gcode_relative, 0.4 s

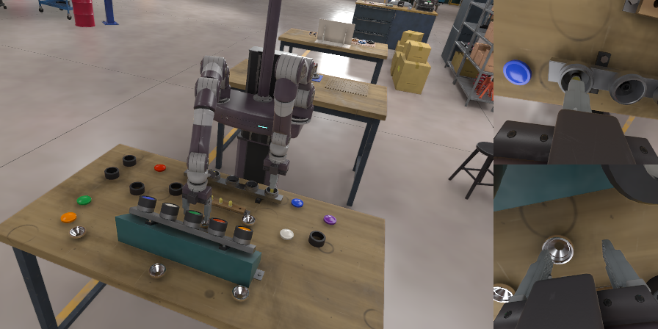R 545 -35 898, 0 1 -100, 1 -100 -1, 74. L 281 181 931, 1 0 -100, 0 -100 0, 0. Base. Camera 1452 397 1752, -82 -24 -53, -33 94 10

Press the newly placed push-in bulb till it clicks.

T1 G91 G1 X-0.4 Y-0.2 Z0.2
T2 G91 G1 X0.0 Y-1.0 Z-12.7
